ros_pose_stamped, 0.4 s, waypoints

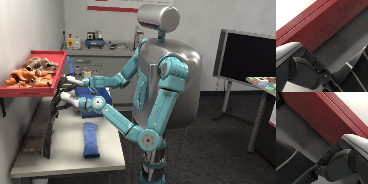R 545 -123 256, 78 3 -63, 63 3 78, 0, tips 12 43 123, 17 55 124, 4 50 124. L 551 89 256, 75 -20 -63, -61 16 -77, 0, tips 17 -43 123, 21 -49 125, 3 -44 123. Base. Camera 405 1156 768, -21 -90 -37, -98 20 6
right_pose: {position: {x: 0.5453, y: -0.1234, z: 0.2563}, orientation: {x: 0.625, y: 0.650, z: 0.310, w: 0.301}}
right_gripper: {position: 0.0000}
right_thumb: {thumb_x: 0.0124, thumb_y: 0.0433, thumb_z: 0.1227}
right_index: {index_x: 0.0169, index_y: 0.0551, index_z: 0.1244}
right_middle: {middle_x: 0.0044, middle_y: 0.0500, middle_z: 0.1236}
left_pose: {position: {x: 0.5507, y: 0.0893, z: 0.2559}, orientation: {x: -0.551, y: 0.717, z: -0.340, w: 0.261}}
left_gripper: {position: 0.0000}
left_thumb: {thumb_x: 0.0165, thumb_y: -0.0428, thumb_z: 0.1232}
left_index: {index_x: 0.0215, index_y: -0.0494, index_z: 0.1254}
left_middle: {middle_x: 0.0034, middle_y: -0.0445, middle_z: 0.1235}
base: {forward: 0.0000, left: 0.0000, turn_left: 0.000}

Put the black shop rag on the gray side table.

right_pose: {position: {x: 0.4928, y: -0.1220, z: 0.2691}, orientation: {x: 0.634, y: 0.657, z: 0.293, w: 0.286}}
right_thumb: {thumb_x: 0.0187, thumb_y: 0.0664, thumb_z: 0.1116}
right_index: {index_x: 0.0195, index_y: 0.0382, index_z: 0.1169}
right_middle: {middle_x: 0.0047, middle_y: 0.0456, middle_z: 0.1206}
left_pose: {position: {x: 0.4987, y: 0.0905, z: 0.2692}, orientation: {x: -0.556, y: 0.724, z: -0.323, w: 0.248}}
left_thumb: {thumb_x: 0.0186, thumb_y: -0.0670, thumb_z: 0.1109}
left_index: {index_x: 0.0186, index_y: -0.0284, index_z: 0.1151}
left_middle: {middle_x: 0.0047, middle_y: -0.0388, middle_z: 0.1200}
base: {forward: -0.0001, left: 0.0000, turn_left: 0.000}
